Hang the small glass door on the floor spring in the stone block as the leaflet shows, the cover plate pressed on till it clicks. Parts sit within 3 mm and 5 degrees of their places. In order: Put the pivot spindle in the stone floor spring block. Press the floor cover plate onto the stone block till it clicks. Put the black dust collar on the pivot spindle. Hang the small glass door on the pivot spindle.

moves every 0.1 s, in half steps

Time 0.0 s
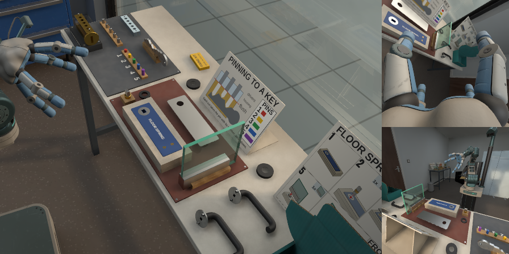C547 R436659430587550496509475404160t500407658i593500658m500593658r407500658e332663411

Rt500501500i499500500m500499500r501500500
R504508511500498502500t500512500i488500500m500488500r512500500
R512522528501496506500
R518536549502492512500t500511499i489500499m500489499r511500499
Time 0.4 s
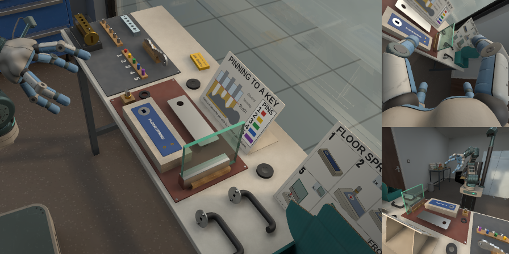C547 R437662434585552498512476404146t500418658i583500658m500583658r417500658e333662410

R517546566505488515500t500511499i490500499m500490499r510500499
R509550578506486519500t500511500i489500500m500489500r511500500
R497550586507482523500t500512500i488500500m500488500r512500500
R481548587507480527500t500513500i488500500m500488500r512500500
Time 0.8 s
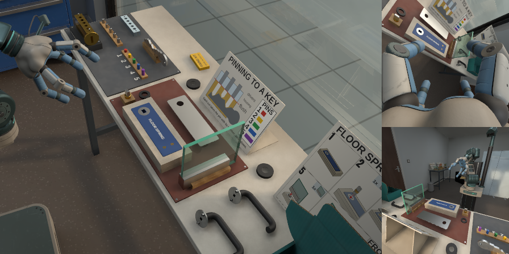C547 R438673452576564509526483405119t500432657i570500658m500570658r430500658e341657409

R465548582507480527500t500512500i488500500m500488500r512500500
R456552576507482525500t500512500i488500500m500488500r512500500
R450558569507482523500t500512500i488500500m500488500r512500500
R450566559507484523500t500512500i488500500m500488500r512500500
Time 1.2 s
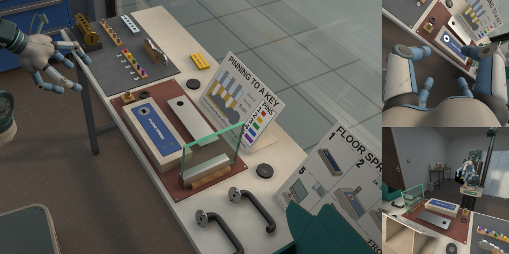C547 R428685468562576521540493409090t500448657i556500658m500556658r444500658e348656407

R453572552506486521500t500512500i488500500m500488500r512500500
R465560538503488516500t500512500i488500500m500488500r512500500e543514471
R482536520t500512500i488500500m500488500r512500500
R491518508501496504500t500512500i488500500m500488500r512500500
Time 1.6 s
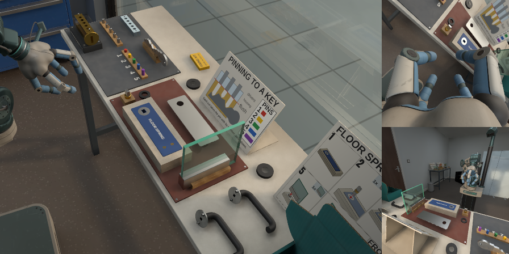C547 R421696474553580526546498411060t500463658i542500658m500542658r458500658e355659402

R493514507501498504500t500512500i487500500m500487500r513500500
R495514505501498504500t500511500i487500500m500487500r513500500
R495514505t500505500i487500500m500487500r513500500
R493514505503498504500t500504500i494500500m500494500r506500500e538504486
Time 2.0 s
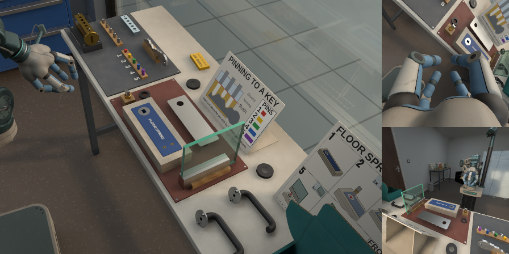C547 R420699476551581527547499412034t500474658i527500658m500527658r473500658e357659401

R491514508t500501499i498500499m500499499r502500499e603504484
R495512505501498504500t500507497i492500496m500492496r508500496e654498496
R500510508t500501499i498500499m500498499r502500499e660488515
R509508515t500505499i491500497m500490497r509500497e629458515
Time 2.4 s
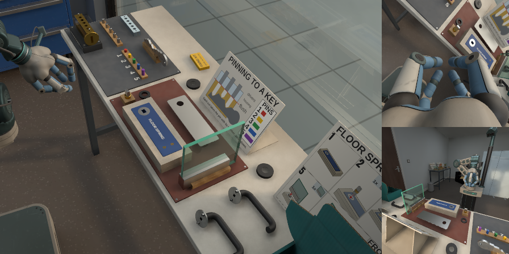C547 R419701478549582529549502413026t500478656i522500656m500523656r478500656e384660400

R504512511498500500500t500509496i484500493m500484493r516500493e594438502
R490520502500498502500t500514493i477500488m500477488r523500488e549434482
R481536506503496504500t500495503i507500504m500507504r493500504e489440464
R480550514501494506500e447448468
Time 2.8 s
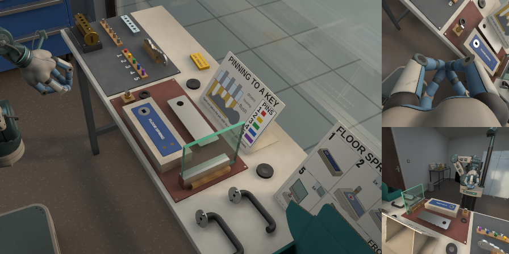C547 R417707480548583529549502413013t500483655i514500653m500515654r486500653e394646397

R481556518502494508500t500490505i513500506r487500506e444458485
R485550517504494509500m500506502e456472496
R490538512504494507500e469482500
R495518507503496505500
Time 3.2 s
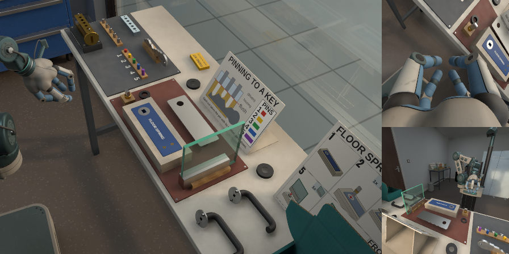C547 R414717483543585531552505415029t500476658i524500657m500524657r476500657e385639397

hold
R500500500
hold
hold
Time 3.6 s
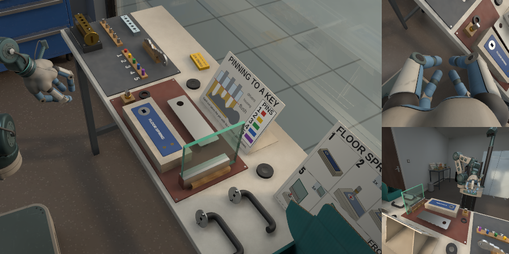C547 R414717483542585532553506415029t500476658i524500657m500524657r476500657e385639397

B505500500
B517500500
B531500500
B543500500
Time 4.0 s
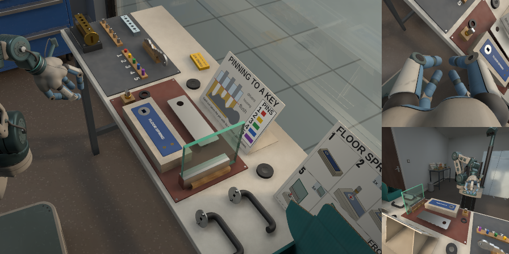C547 R423717487542585532553506415029t500476658i524500657m500524657r476500657e391639399

B552500501
B556500501
B555500501
B551500500
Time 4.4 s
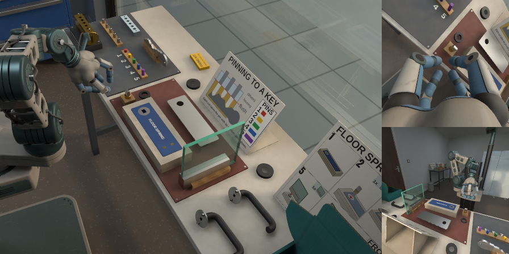C547 R445717497542585532553506415029t500476658i524500657m500524657r476500657e413639409

B542500500
B530500500
B516500500
hold
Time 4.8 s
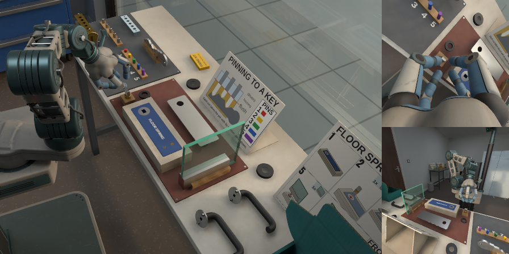C547 R456717502542585532553506415029t500476658i524500657m500524657r476500657e426639415

hold
hold
hold
R505508505492500512500
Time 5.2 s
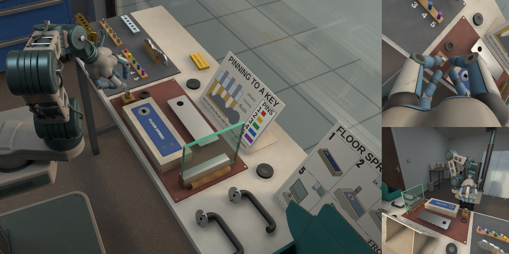C547 R455717501541586532553506415029t500476658i524500657m500524657r476500657e426639415

R510516508482500524500
R516520511479500529500
R517518513479500529500
R516518511479500529500
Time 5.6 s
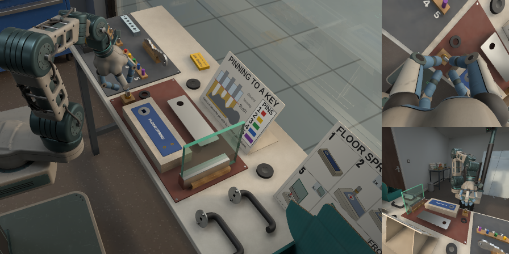C547 R458722503523596517551503414029t500476658i524500657m500524657r476500657e419635427

R516520511479500529500
R516520511481500528500
R514522511483500526500
R512526508485500519500
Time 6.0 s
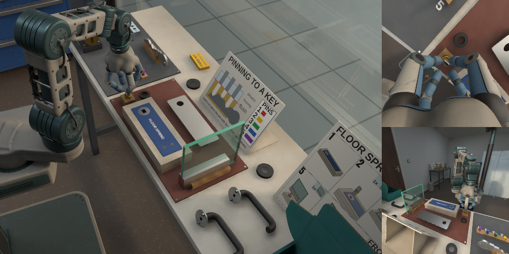C547 R461726505504600503551500414029t500476658i524500657m500524657r476500657e425634443

R507528505490500512500
R502530502
R500530500
R500518500
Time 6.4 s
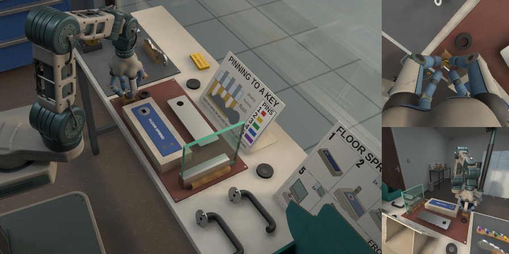C547 R461733506500600500551500414029t500476658i524500657m500524657r476500657e429635450

R500506500
hold
hold
hold
Rt500506500i495500500m500495500r505500500
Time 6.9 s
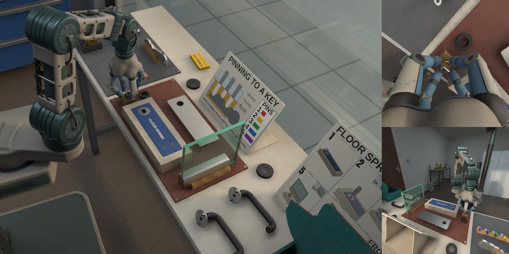C547 R461733506500600500551500414029t500476658i524500657m500524657r476500657e429636450

hold
Rt500506500i495500500r505500500
Rt500506500i495500500m500495500r505500500
Rt500506500i495500500m500495500r505500500
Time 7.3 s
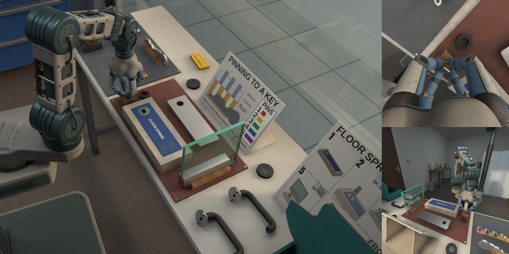C547 R461733506500600500551500414016t500483658i518500657m500519658r482500657e429636450

Rt500500499i495500500m500499500r505500500
Rt500499499i495500500r505500500
Ri495500500m500500499r505500500
Ri495500500r505500500
